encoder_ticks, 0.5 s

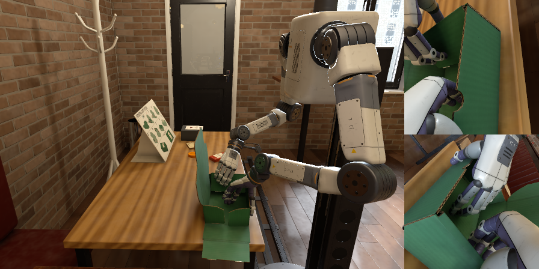R joints -12 25 -32 105 44 -40 -73, 346 -67 853, 39 6 -92, 8 99 10, 33, tips 15 23 123, 21 71 125, 4 71 124, -13 69 122, -28 71 109. L joints -7 30 -56 107 -7 -50 5, 289 73 822, 15 25 -96, -57 81 12, 96, tips 16 8 123, 21 -108 123, 4 -104 125, -12 -106 122, -29 -104 102. Torso joints 907. Base. Camera 416 941 1413, 2 -94 -33, -100 -2 0
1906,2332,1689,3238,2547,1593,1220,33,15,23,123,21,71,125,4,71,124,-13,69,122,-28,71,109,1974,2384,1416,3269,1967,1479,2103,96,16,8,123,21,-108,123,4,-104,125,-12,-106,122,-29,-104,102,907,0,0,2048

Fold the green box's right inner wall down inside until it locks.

1913,2330,1689,3233,2552,1590,1220,12,16,36,122,21,64,124,4,67,124,-12,66,122,-28,67,109,2001,2369,1400,3229,2012,1438,2076,96,15,8,123,22,-113,120,16,-117,124,-12,-107,122,-28,-105,102,906,0,0,2048
